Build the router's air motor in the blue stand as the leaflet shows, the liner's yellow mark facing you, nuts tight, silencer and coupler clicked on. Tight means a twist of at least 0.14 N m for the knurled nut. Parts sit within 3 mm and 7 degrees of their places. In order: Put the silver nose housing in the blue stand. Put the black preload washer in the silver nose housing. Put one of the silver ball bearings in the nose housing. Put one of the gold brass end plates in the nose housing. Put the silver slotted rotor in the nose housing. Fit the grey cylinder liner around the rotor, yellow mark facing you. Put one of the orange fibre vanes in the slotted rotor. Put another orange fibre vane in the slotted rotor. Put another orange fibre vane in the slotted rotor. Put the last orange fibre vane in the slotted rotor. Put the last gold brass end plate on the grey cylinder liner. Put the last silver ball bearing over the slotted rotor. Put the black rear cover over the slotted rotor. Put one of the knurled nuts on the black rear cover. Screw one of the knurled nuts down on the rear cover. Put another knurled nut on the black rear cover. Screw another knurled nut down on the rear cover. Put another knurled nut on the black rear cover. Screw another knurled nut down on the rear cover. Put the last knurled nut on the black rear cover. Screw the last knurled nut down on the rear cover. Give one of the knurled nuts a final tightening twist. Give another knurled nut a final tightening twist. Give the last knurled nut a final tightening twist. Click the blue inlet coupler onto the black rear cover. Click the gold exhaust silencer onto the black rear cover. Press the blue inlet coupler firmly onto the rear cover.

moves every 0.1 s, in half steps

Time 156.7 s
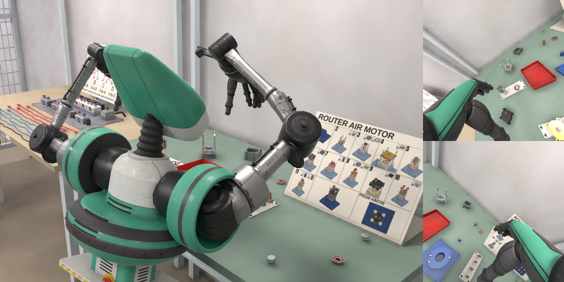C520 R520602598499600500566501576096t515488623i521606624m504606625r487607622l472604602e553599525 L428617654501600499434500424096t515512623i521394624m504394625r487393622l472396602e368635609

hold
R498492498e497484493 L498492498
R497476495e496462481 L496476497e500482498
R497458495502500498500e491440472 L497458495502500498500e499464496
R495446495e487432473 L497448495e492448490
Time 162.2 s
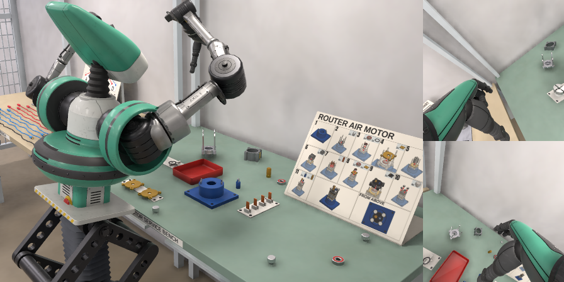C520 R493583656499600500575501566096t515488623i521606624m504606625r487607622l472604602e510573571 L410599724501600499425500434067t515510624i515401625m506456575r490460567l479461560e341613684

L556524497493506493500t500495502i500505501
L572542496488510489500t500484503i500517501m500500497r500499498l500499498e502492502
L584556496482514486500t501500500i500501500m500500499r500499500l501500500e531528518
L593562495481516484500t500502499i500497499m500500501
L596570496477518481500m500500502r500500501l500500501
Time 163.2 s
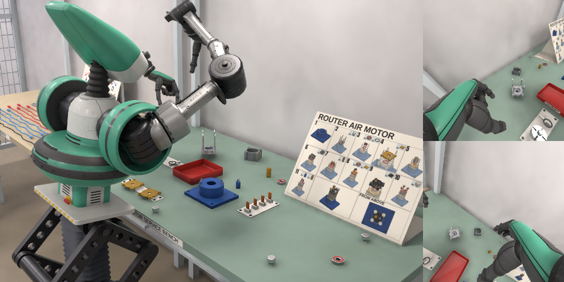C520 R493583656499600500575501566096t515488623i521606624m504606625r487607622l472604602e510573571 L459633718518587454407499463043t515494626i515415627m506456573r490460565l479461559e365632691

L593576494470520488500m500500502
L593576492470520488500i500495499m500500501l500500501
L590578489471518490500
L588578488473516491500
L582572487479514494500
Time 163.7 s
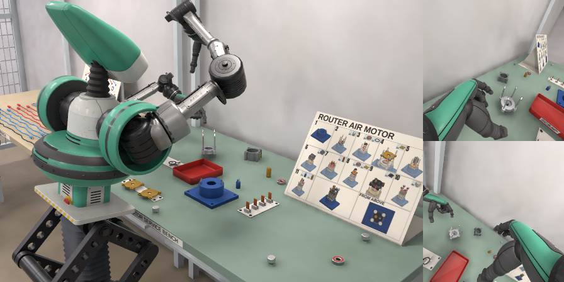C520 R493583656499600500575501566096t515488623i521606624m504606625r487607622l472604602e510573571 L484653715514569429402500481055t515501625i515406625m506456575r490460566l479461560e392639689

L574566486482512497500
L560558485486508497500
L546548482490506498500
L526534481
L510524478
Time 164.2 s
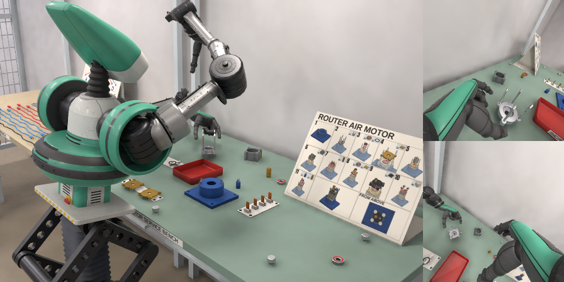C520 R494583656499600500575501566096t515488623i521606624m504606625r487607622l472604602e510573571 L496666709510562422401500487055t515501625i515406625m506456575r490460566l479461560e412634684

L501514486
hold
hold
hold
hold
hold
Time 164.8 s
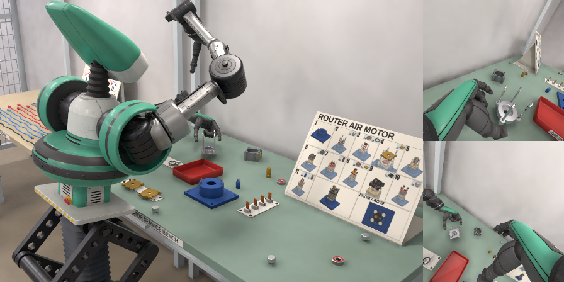C520 R493583656499600500575501566096t515488623i521606624m504606625r487607622l472604602e510573571 L496668708510562422401500487055t515501625i515406625m506456575r490460566l479461560e410637683

hold
hold
L500506488
L501514476
L501520472
L503518474
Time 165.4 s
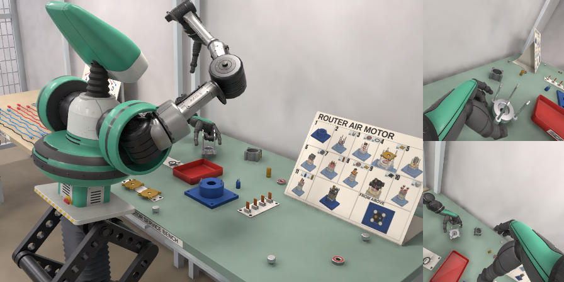C520 R493583656499600500575501566096t515488623i521606624m504606625r487607622l472604602e510573571 L497671703510562422401500487055t515501625i515406625m506456575r490460566l479461560e407642682

L503518476
L503518476
L502516480
L503512484
hold
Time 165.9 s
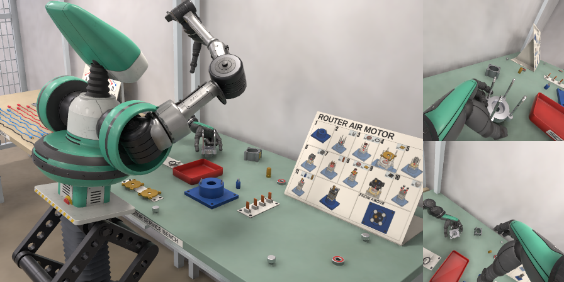C520 R493583656499600500575501566096t515488623i521606624m504606625r487607622l472604602e510573571 L497675698510562422401500487055t515501625i515406625m506456575r490460566l479461560e405647680

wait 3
Lt500498500i500503500
Lt500493500i500509500
Lt500489500i500512500
Lt500489500i500512500
Lt500490500i500511500
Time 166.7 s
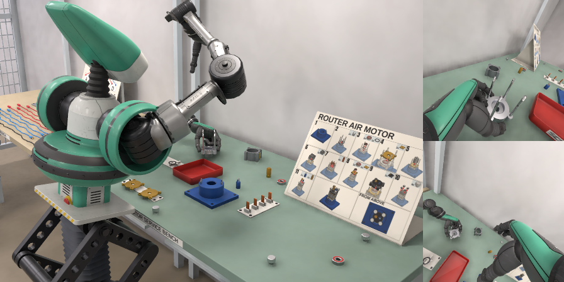C520 R493583656499600500575501566096t515488623i521606624m504606625r487607622l472604602e510573571 L497675698510562422401500487039t515491625i515418625m506456574r490460566l479461560e405648680

Lt500490500i500505500
Lt500501500i500501500
Lt501493499i501510499m500500498r500500498l500500499
Lt501483498i502520497m500500497r500500497l500500497
Lt502475496i503526494m500500497l501500497
L498498498m500500497r500500497
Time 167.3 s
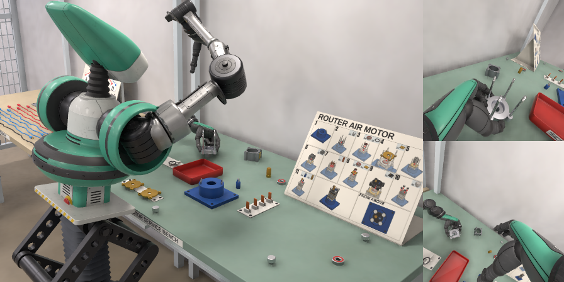C520 R493583656499600500575501566096t515488623i521606624m504606625r487607622l472604602e510573571 L498675698510562422401500487034t515488625i515423625m506456572r490460564l479461557e405648680

L498486500t502472495i503527494m500500497r500500497l501499498
L500472500m500500497l500500498
L500464500m500500497r500500497l500500498
L500464500m500500497r500500497l500500498
L500476500
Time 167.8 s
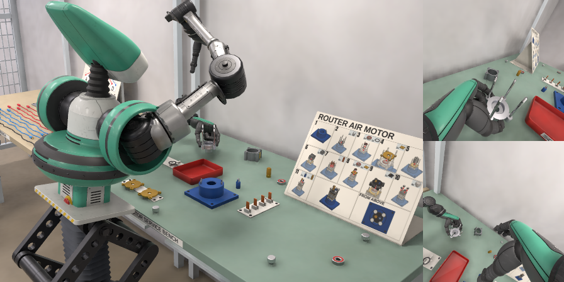C520 R493583656499600500575501566096t515488623i521606624m504606625r487607622l472604602e510573571 L497668698510562422401500487033t514488625i516423626m506456567r490460560l479460554e404647681

Lm500500497r500499497l500499498
hold
L500498500
Lm500499498r499499499l500499499 B499501500
B491503500
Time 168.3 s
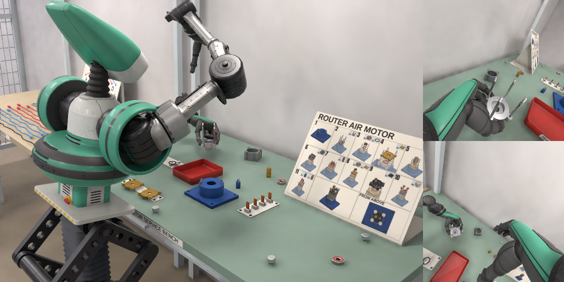C520 R493584656499600500575501566096t515488623i521606624m504606625r487607622l472604602e510573571 L497668698510562422401500487034t514488625i516423626m506456564r490459557l478459552e404646681

B477506501
Lt504472494r500499499l500500499 B465508501
B463509501
B471508501
B486504500
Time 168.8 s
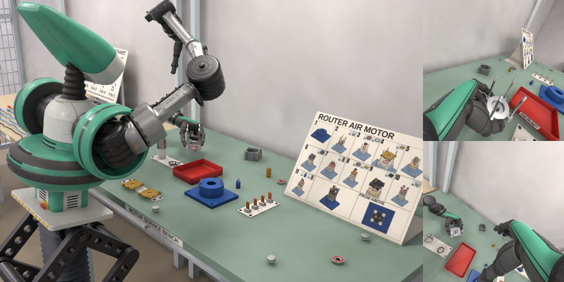C520 R476582647500600500575500567096t515488623i521606624m504606625r487607622l472604602e495573564 L481666690511562422401501487034t515487624i516422626m506455563r490458556l478459551e389646674

hold
hold
Lt503474495i502527493r500499500
hold
hold
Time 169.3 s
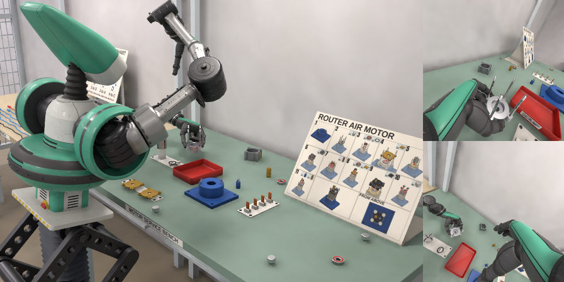C520 R478584649499600500575501566096t515488623i521606624m504606625r487607622l472604602e495573563 L482668691510562422401500487034t516487624i514422625m506455563r490457556l478459551e389646674

Lt502475496i503525494
hold
Lt501476496i503524495
Lt501476496
hold
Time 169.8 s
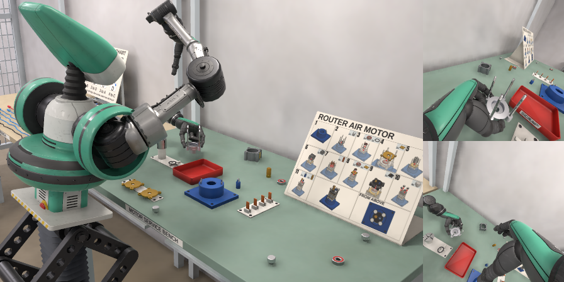C520 R478584649499600500575501566096t515488623i521606624m504606625r487607622l472604602e495573563 L482668691510562422401500487034t515488624i514423625m506455563r490457556l478459551e388646674

R494498499 Lt502477496i504523495
R493504503503498507500
R486508508506496513500
R478510510508494522500e510510492 Lt501474496i503526494
R467510512513494529500e512510488 Lt501473495i503527493
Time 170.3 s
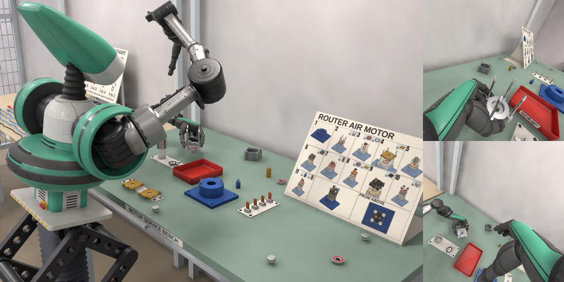C520 R475585650490599503573505569096t515488623i521606624m504606625r487607622l472604602e496575563 L482668691510562422401500487034t515488624i515423626m506455563r490457556l478459551e388646674

R459510514515494538500e515514487
R448508514518494546500e519524487 Lt503473495
R442502513518494556500e521528484
R437490510518496567500e523528478
R432476503518498575500e525534474
